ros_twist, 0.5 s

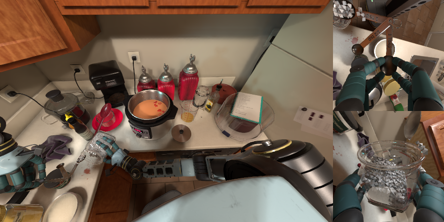R 468 171 117, 77 63 8, 16 -32 93, 104, tips 18 -59 132, 19 61 131, -19 58 132, -19 -57 131. L 371 351 242, -41 7 -91, -90 13 42, 13, tips 19 14 131, 19 -15 131, -19 -16 131, -19 15 131. Base. Head -25 49. Camera 126 -29 678, 59 -28 -76, -42 -91 0

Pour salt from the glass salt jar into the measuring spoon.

right_twist: {linear: {x: 0.000, y: 0.000, z: 0.000}, angular: {x: 0.00, y: 0.00, z: 0.00}}
right_gripper: {position: 0.089}
right_thumb: {thumb_x: 0.000, thumb_y: 0.000, thumb_z: 0.000}
right_index: {index_x: 0.000, index_y: 0.000, index_z: 0.000}
right_middle: {middle_x: 0.000, middle_y: 0.000, middle_z: 0.000}
right_ring: {ring_x: 0.000, ring_y: 0.000, ring_z: 0.000}
left_twist: {linear: {x: 0.037, y: -0.029, z: -0.015}, angular: {x: 0.01, y: -0.02, z: 0.02}}
left_gripper: {position: 0.000}
left_thumb: {thumb_x: 0.000, thumb_y: 0.000, thumb_z: 0.000}
left_index: {index_x: 0.000, index_y: 0.000, index_z: 0.000}
left_middle: {middle_x: 0.000, middle_y: 0.000, middle_z: 0.000}
left_ring: {ring_x: 0.000, ring_y: 0.000, ring_z: 0.000}
cmd_vel: {linear: {x: 0.000, y: 0.000}, angular: {z: 0.000}}
head: {pan: 0.00, tilt: 0.00}
